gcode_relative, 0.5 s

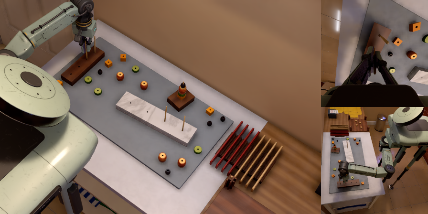R 661 300 114, 0 0 -100, 37 -93 0, 3. Base. Camera -278 -679 1649, 48 30 -82, 60 -80 6

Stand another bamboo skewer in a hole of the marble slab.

G91 G1 X-10.9 Y-84.1 Z29.0 A0.0 B0.0 C0.0 S0.0
